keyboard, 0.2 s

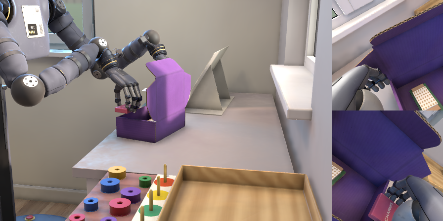R -131 319 1380, -1 100 0, 89 1 -46, 46, tips 15 15 124, 21 77 125, 4 76 126, -13 76 121, -27 72 109. L 3 294 1580, -12 96 -23, -89 0 46, 63, tips 15 -7 124, 21 -86 125, 4 -85 125, -12 -85 122, -28 -87 109. Base. Camera 436, 0 24 97, 100 0 0

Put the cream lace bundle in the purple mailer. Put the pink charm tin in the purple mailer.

R> d27 f7 w34 x15 L> d23 r19 w29 k10 j5 x22 thumb 0 -8 1 index 0 7 0 middle 0 9 0 ring 0 8 0 little 0 9 0
